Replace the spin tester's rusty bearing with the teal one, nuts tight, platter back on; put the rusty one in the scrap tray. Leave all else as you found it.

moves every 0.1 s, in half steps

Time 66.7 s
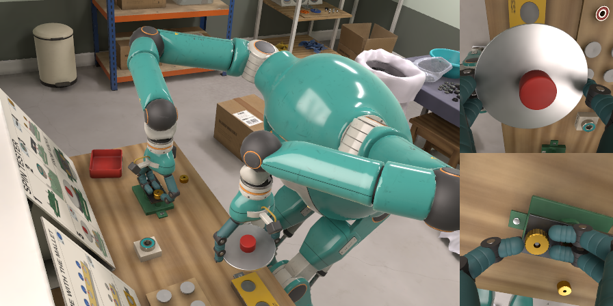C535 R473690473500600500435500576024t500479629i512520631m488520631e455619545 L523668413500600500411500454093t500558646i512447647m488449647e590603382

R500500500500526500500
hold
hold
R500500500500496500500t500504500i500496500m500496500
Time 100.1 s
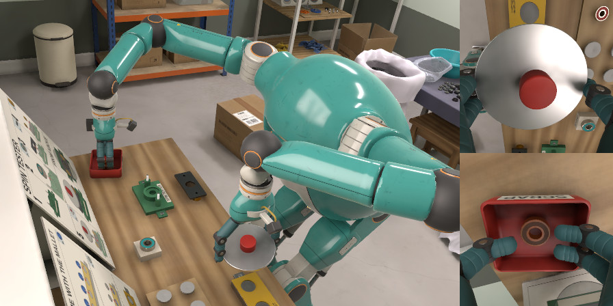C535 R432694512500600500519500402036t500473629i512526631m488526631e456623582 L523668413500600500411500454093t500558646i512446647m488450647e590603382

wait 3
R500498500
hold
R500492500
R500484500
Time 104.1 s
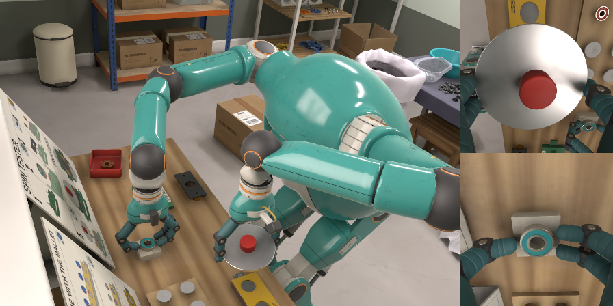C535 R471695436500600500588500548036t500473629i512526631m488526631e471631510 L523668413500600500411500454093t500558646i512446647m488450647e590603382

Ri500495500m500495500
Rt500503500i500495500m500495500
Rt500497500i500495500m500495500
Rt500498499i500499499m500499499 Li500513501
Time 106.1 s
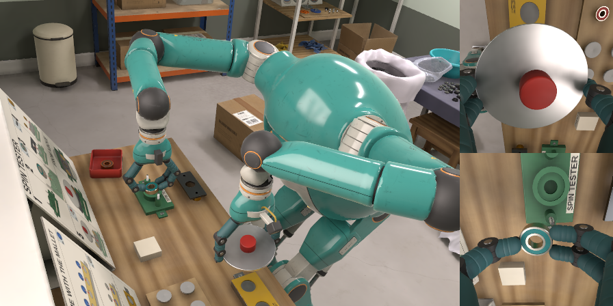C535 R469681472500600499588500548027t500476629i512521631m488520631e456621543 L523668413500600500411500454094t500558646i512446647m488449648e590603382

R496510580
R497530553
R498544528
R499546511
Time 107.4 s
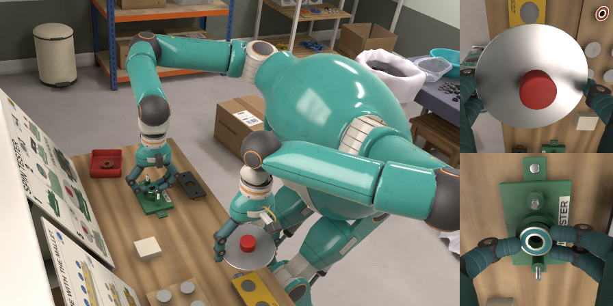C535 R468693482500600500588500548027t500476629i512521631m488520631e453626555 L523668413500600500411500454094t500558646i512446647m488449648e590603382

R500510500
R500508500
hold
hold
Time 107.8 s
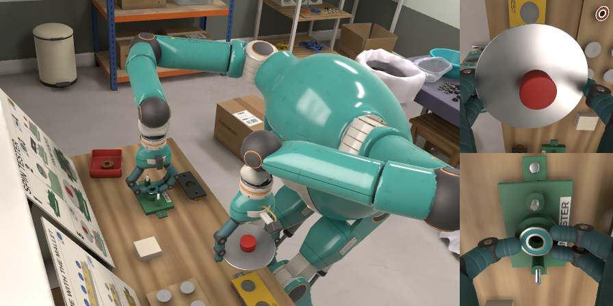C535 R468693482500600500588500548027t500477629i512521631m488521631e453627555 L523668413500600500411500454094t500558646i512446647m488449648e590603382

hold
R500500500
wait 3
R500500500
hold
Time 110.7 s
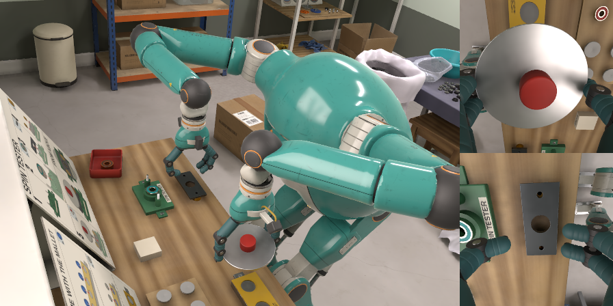C535 R491686495499600500588501548051t500465632i512534633m488533633e453622558 L523668413500600500411500454094t500558646i512446647m488449648e590602382

R507526502
R500508500
hold
hold
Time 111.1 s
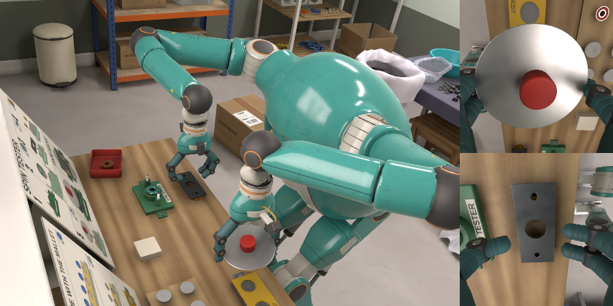C535 R492690495500600500588500548051t500465632i512534633m488533633e453624558 L523668413500600500411500454094t500558646i512446647m488449648e590602382

R498518501t500500501i500501502m500502502
R499536502
R501540502m500501501
R500536500t500499501
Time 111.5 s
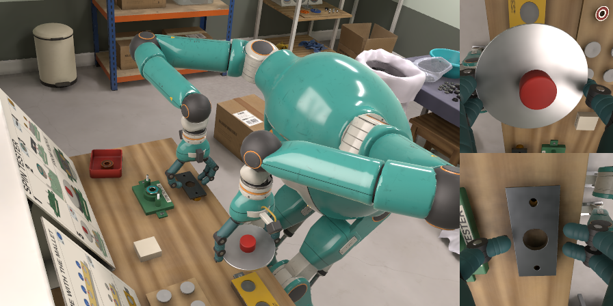C535 R492696495500600500588500548053t500465633i512535635m488535635e453628558 L523668413500600500411500454094t500558646i512446647m488449648e590602382

R500522500
hold
hold
hold
Rt500505496i500495496m500495496
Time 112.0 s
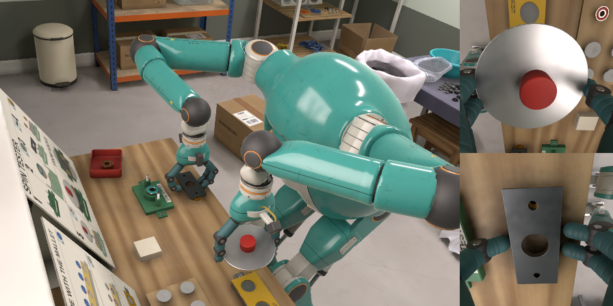C535 R492698495500600500588500548054t500464634i512535635m488535634e453630558 L523668413500600500411500454094t500558646i512446647m488449648e590602382

hold
hold
Rt500498501i500497498m500496499
Rt500498502i500501500m500499499
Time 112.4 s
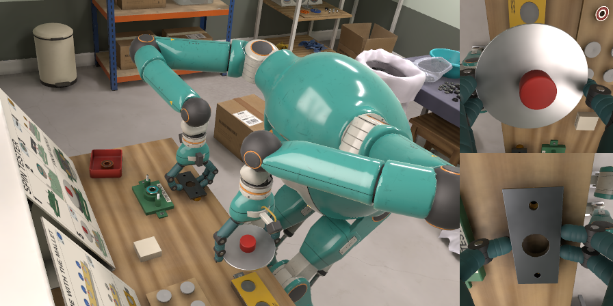C535 R492698495500600500588500548047t500466631i512530631m488530631e453630558 L523668413500600500411500454094t500558646i512446647m488449648e590602382

Rt500502502i500499500m500496499
Rt500507499i500496499m500494498
Rt500508498i500495499
R500490500t500507497i500493497m500492498
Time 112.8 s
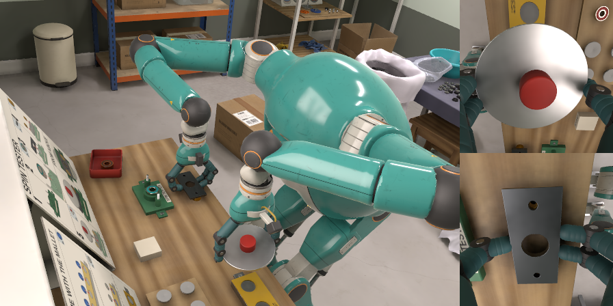C535 R492698495500600500588500548044t500468632i512529631m488529630e453630558 L523668413500600500411500454094t500558646i512446647m488449648e590602382

R500472500t500508495
R493448496
R481428491 Lt500483501m500507500
R458434477
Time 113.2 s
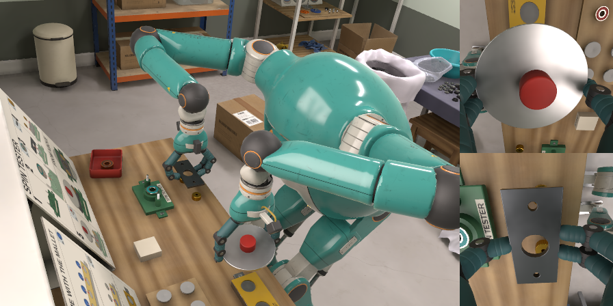C535 R489686494500600499588500548043t500468631i512529630m488528631e453624559 L523668413500600500411500454093t500558646i512446647m488449647e590602382

R429466462e503480495
R413490452e502494485
R414498454e501506481
R434506465e500508485
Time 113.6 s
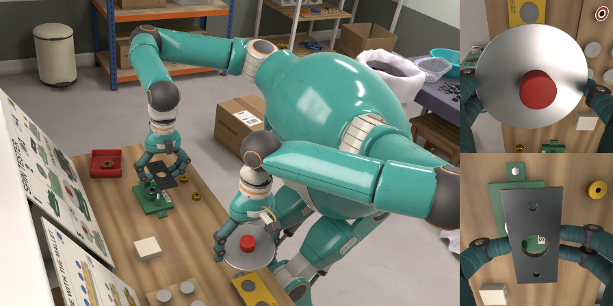C535 R472684484501600500588499548043t500468630i512529630m488528631e453622557 L523668413500600500411500454093t500558646i512446647m488449647e590602382

R461520480
R483522490
R495512497
R500502500
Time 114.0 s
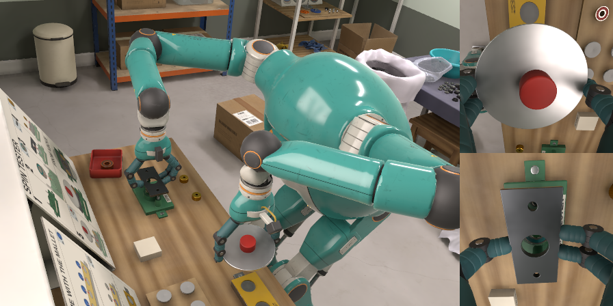C535 R468688482500600500588500548043t500468630i512529630m488528631e453624555 L523668413500600500411500454093t500558646i512446647m488449647e590602382

Rt500507497m500492497
hold
R500500500
R501504502
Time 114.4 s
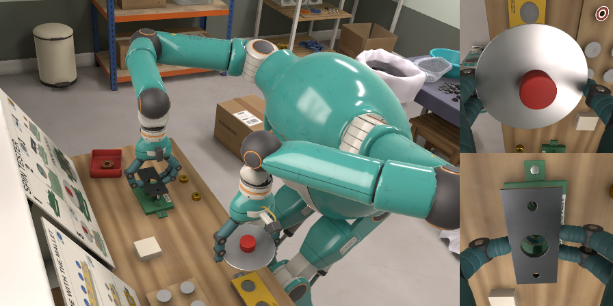C535 R468688482500600500588500548043t500468630i512528630m488528630e453624555 L523668413500600500411500454093t500558646i512446647m488449647e590602382

R503508503
R502510501
R500510500
R500510500
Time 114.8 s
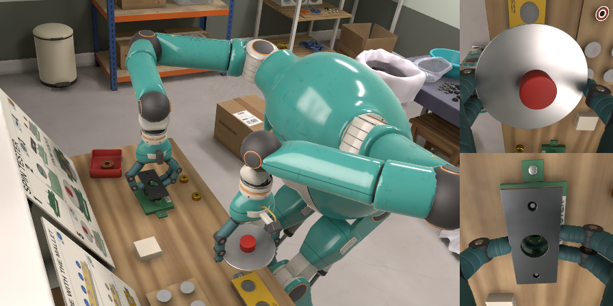C535 R468690483500600500588500548043t500468630i512528630m488528630e453626556 L523668413500600500411500454093t500558646i512446647m488449647e590602382

R500508500
R500508500
R500510500
R500510500
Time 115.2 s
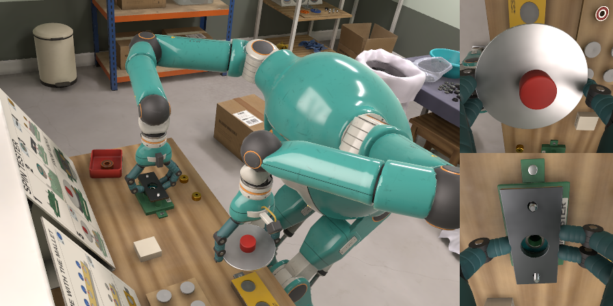C535 R468693483500600500588500548043t500468630i512528630m488528630e453627556 L523668413500600500411500454093t500558646i512446647m488449647e590602382

R500508500
R500508500
R500506500
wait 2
R500498500
hold
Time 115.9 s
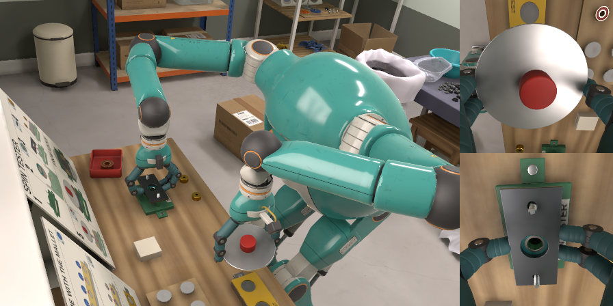C535 R468694483500600500588500548043t500468630i512528630m488527630e453628556 L523668413500600500411500454093t500558646i512446647m488449647e590602382

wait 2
R500502500t500504499i500497499m500495498
Rt500501500i500499500m500499500
R500502500t500499501i500501500m500501500
Rt500498504i500503500m500503500
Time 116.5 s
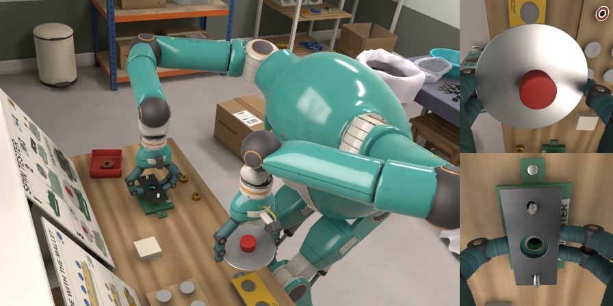C535 R468694483500600500588500548045t500466631i512529630m488529630e453628556 L523668413500600500411500454093t500558646i512446647m488449647e590602382

hold
hold
Rt500500499i500503503m500503502
Rm500503503
Rm500503503
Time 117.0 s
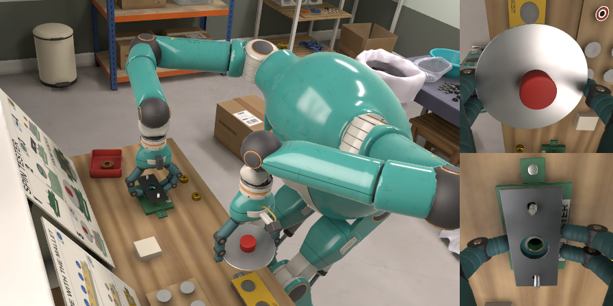C535 R468694483500600500588500548050t500465633i512533632m488532631e453628555 L523668413500600500411500454093t500558646i512446647m488449647e590602382

Ri500501501
hold
R500498500
R500496500
R500492500
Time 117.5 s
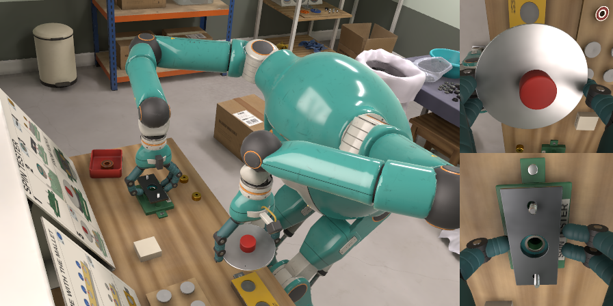C535 R468694483500600500588500548051t500465632i512534633m488534633e453628555 L523668413500600500411500454093t500558646i512446647m488449647e590602382

R502478501
R503452503
R513440517
R537454543
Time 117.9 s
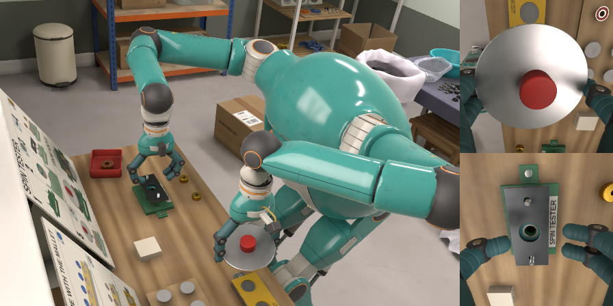C535 R471684485500600499588500548052t500465632i512534633m488534633e453624557 L523668413500600500411500454093t500558646i512446647m488449647e590602382

R558476564
R565492573e502482551
R562508572
R550526556
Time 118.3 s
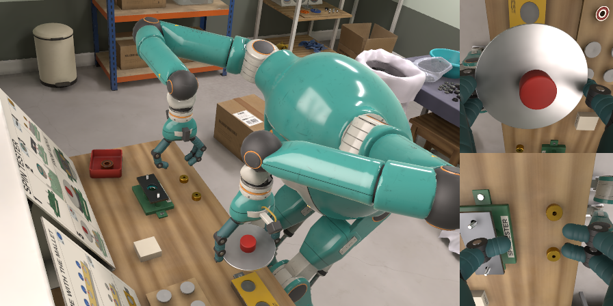C535 R484684500500600499588501548052t500465632i512534633m488534633e454620568 L523668413500600500411500454093t500558646i512446647m488449647e590602382

R534540538
R516546518
R506540507
R502522501
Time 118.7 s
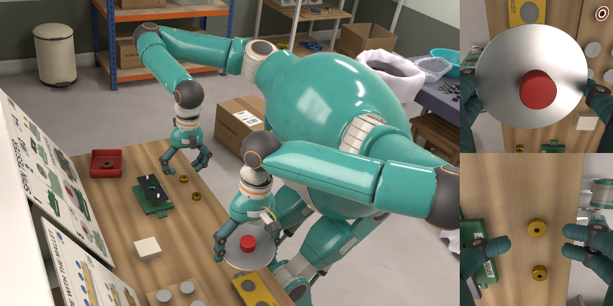C535 R487692504500600500588500548052t500465632i512534633m488534633e454625570 L523668413500600500411500454093t500558646i512446647m488449647e590602382

hold
R500500500
hold
R500506500t500507497i500493498m500493498
R499522498t500502499i500499500m500499500
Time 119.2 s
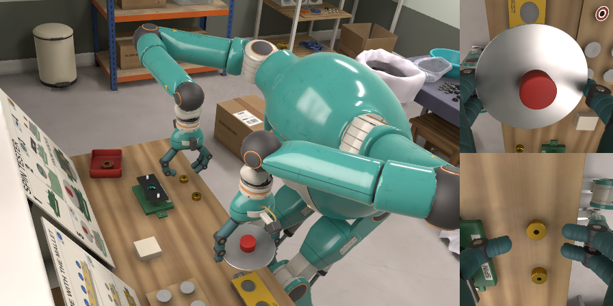C535 R487693504500600500588500548046t500468631i512531632m488531632e453626570 L523668413500600500411500454093t500558646i512446647m488449647e590602382

R498534499t500503498i500498499m500498499
R498536501t500502499i500497499m500497499
R500528500t500498501i500501500m500501500
R500514500t500501500i500499499m500499499
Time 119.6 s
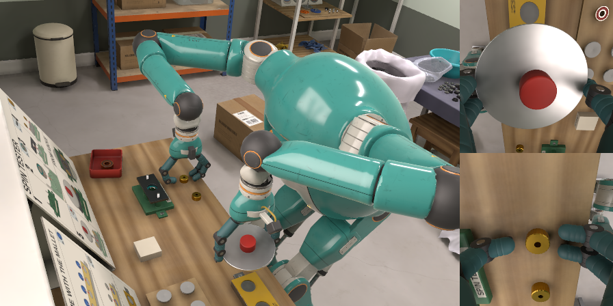C535 R487700504500600500588500548044t500469631i512530632m488530632e453630569 L523668413500600500411500454093t500558646i512446647m488449647e590602382

R500504500t500506499i500494499m500494499
Rt500503499i500494499m500494499
Rt500505499
Rt500500499i500499499m500499499
Rt500504499i500497499m500497499
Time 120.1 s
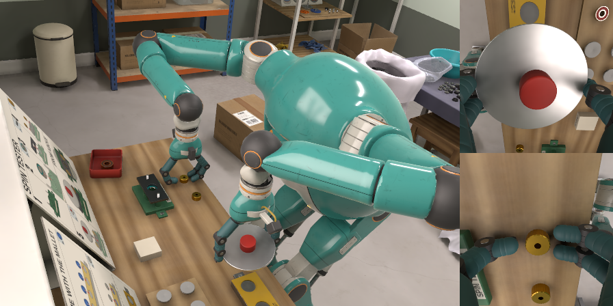C535 R487700504500600500588500548034t500474629i512524630m488524630e453631569 L523668413500600500411500454093t500558646i512446647m488449647e590602382

Rt500501500i500499500m500499500
Rt500501500i500497500m500497500
Rt500501501
Rt500504500i500496500m500495500
Ri500496500
Rt500504500i500496501m500496501
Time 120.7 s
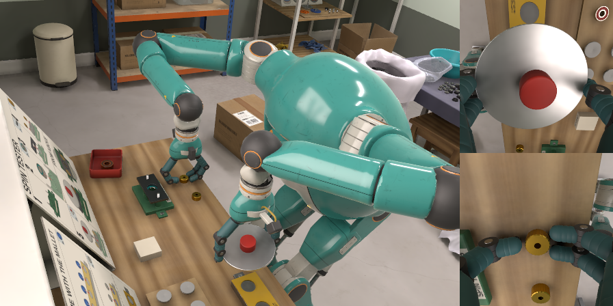C535 R487700504500600500588500548025t500477629i512520630m488520630e453631569 L523668413500600500411500454093t500558646i512446647m488449647e590602382

Rt500503500i500496500m500496500
Rt500503500i500495500m500495500
Rt500503500i500495500m500495500
Rt500501500i500495500m500495500
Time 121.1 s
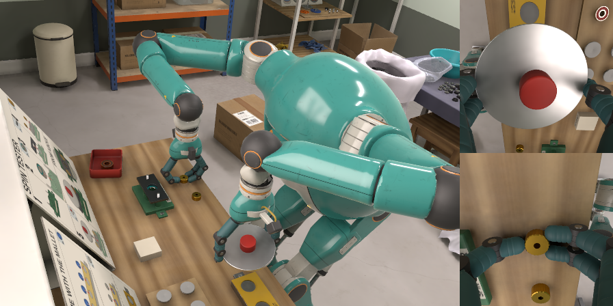C535 R487700504500600500588500548018t500480630i512515631m488515631e453631569 L523668413500600500411500454093t500558646i512446647m488449647e590602382

Rt500501499i500500499m500499499
Rt500504497i500498498m500498498
Rt500507496i500496497m500496497
Rt500507496i500495497m500495497
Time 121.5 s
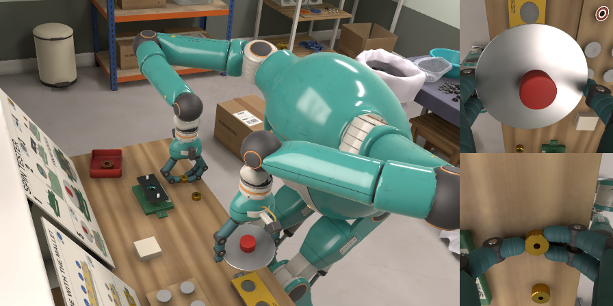C535 R487700504500600500588500548017t500481629i512515630m488515630e453631569 L523668413500600500411500454093t500558646i512446647m488449647e590602382

R500498500t500508497i500493497m500493497
R500486500
R500468500
R500444500t500507497e504460499
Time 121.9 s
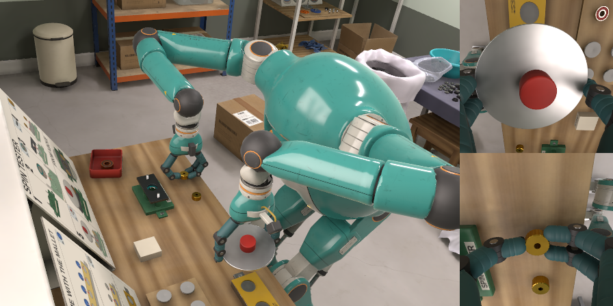C535 R487696504500600500588500548016t500482629i512515630m488515631e453629570 L523668413500600500411500454093t500558646i512446647m488449647e590602382

R495426497500496500500
R476434488500472500500
R453458476502442499500
R434478465502420499500
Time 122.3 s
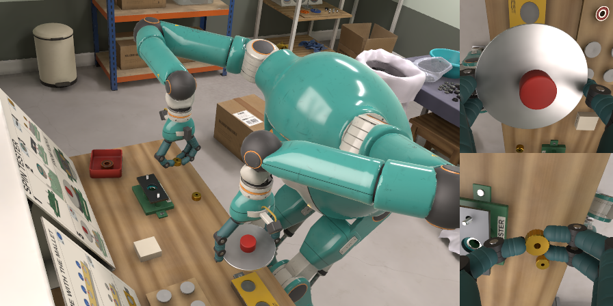C535 R480683500500600500571500571016t500482629i512515630m488515631e454621570 L523668413500600500411500454093t500558646i512446647m488449647e590602382

R423492458501406502500
R426500461501406502500
R436502466501416502500e498502480
R458510477500444500500
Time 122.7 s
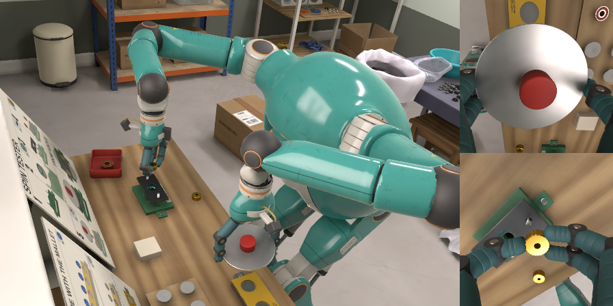C535 R465683492500600500515500599016t500482629i512515630m488515631e453623566 L523668413500600500411500454093t500558646i512446647m488449647e590602382

R477518486500476500500
R490516495
R498506499499498502500
hold
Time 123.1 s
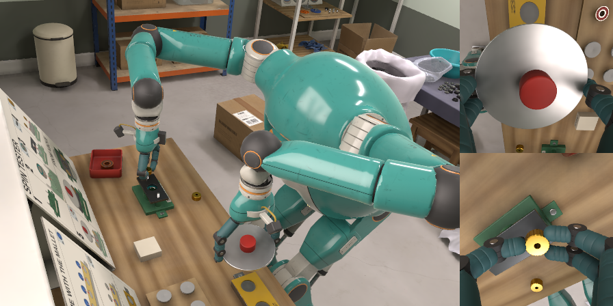C535 R464686491500600500509500600016t500482629i512515630m488515631e453624565 L523668413500600500411500454093t500558646i512446647m488449647e590602382

hold
hold
R500504500
R500508500
R500510500
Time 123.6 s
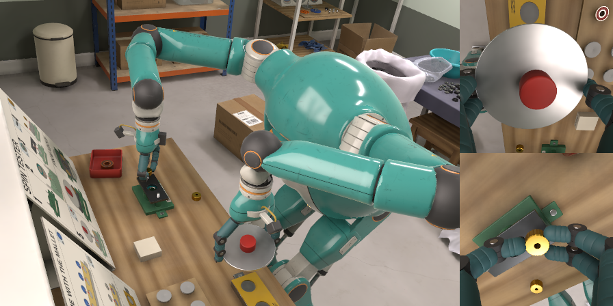C535 R464687491500600500509500600016t500482629i512515630m488515631e453625565 L523668413500600500411500454093t500558646i512446647m488449647e590602382

R500510500t500506498m500492496
R500510500
R500500500
hold
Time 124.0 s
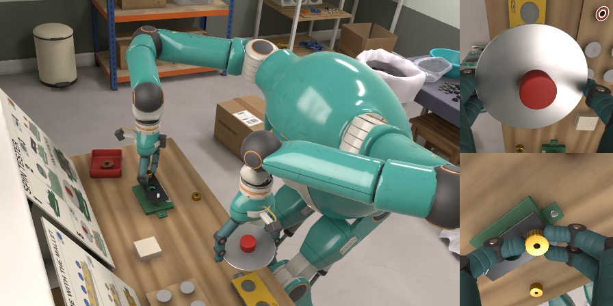C535 R464688491500600500509500600016t500482629i512515630m488515631e453626565 L523668413500600500411500454093t500558646i512446647m488449647e590602382

hold
hold
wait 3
R498500501
R498502501
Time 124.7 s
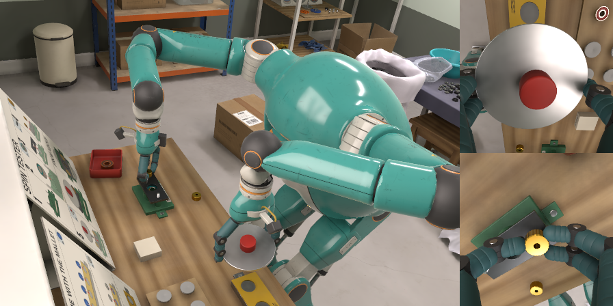C535 R464688491500600500509500600016t500482629i512515630m488515631e453625565 L523668413500600500411500454093t500558646i512446647m488449647e590602382

R500504500
R500504500
R500504500
R500504500
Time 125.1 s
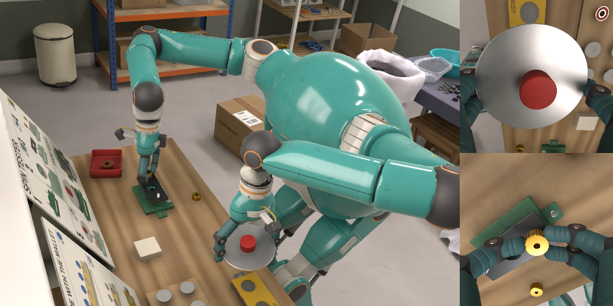C535 R464689491500600500509500600016t500482629i512515630m488515631e453626565 L523668413500600500411500454093t500558646i512446647m488449647e590602382

R500504500
R500504500
hold
R498504501
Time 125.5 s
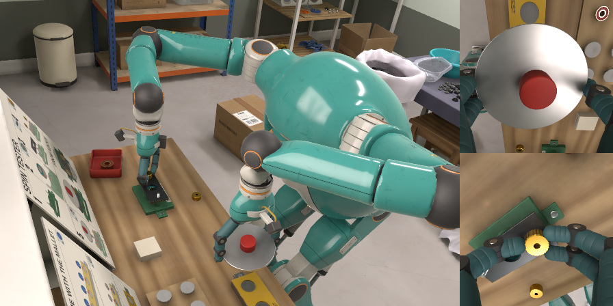C535 R464689491500600500509500600016t500481629i512515631m488515631e453626565 L523668413500600500411500454093t500558646i512446647m488449647e590602382

hold
R498504501
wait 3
R500502500
hold
Lt500482501
hold
R500500500
R498500501
R498498501
R501496502
R500498500
R500500500
R500502500
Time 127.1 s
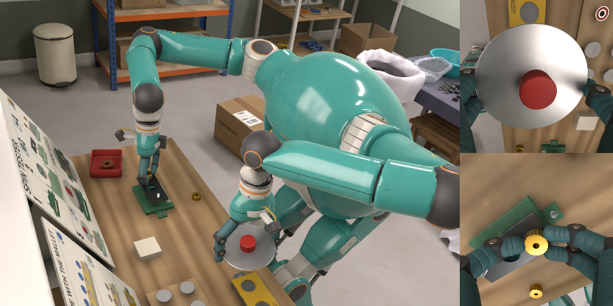C535 R464689491500600500509500600017t500481630i512515630m488515630e453626565 L523668413500600500411500454093t500558646i512446647m488449647e590602382

R500504500
R500506500
hold
R502504499
R501502498
R503502497
R501500498
R501498496
R499498498
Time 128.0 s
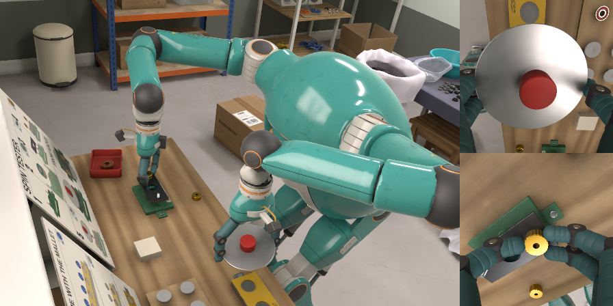C535 R464689491500600500509500600017t500481630i512515631m488515631e453626565 L523668413500600500411500454093t500558646i512446647m488449647e590602382

R499500498
R499502498
R500504500
hold
R499504496
R497502497
R498500501
R499500502
R499502502
hold
R500504500
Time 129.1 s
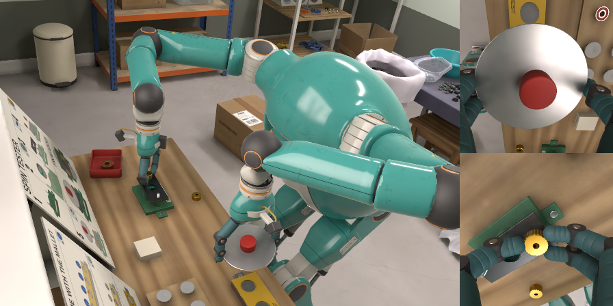C535 R464690491500600500509500600017t500481630i512515630m488515630e453627565 L523668413500600500411500454093t500558646i512446647m488449647e590602382

hold
R496504501
hold
R498500501
hold
R500502500
R501504502
hold
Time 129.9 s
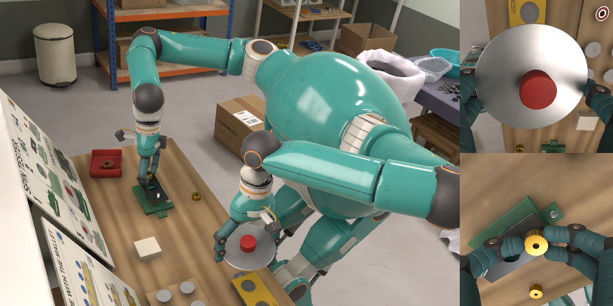C535 R464690491500600500509500600017t500481630i512514630m488515630e453627565 L523668413500600500411500454093t500558646i512446647m488449647e590602382

hold
R499502502
R499502504
R499500504
R500498506
R501498502
R502500499
R502502499
R502504499
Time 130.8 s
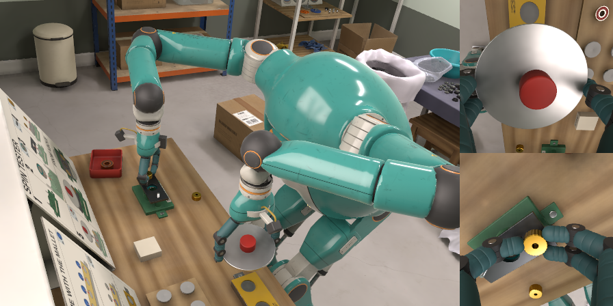C535 R464689491500600500509500600017t500480630i512514630m488514630e453627565 L523668413500600500411500454093t500558646i512446647m488449647e590602382

R502506501
hold
R502504501
R504502499t500508496i500495498m500494497
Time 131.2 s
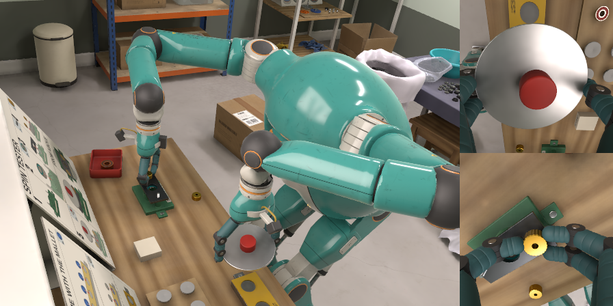C535 R464690491500600500509500600017t500480630i512514630m488514630e453627565 L523668413500600500411500454093t500558646i512446647m488449647e590602382

hold
R502502499
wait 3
R504500499
hold
hold
R501502498
hold
R499504498
R501504498
R503502495
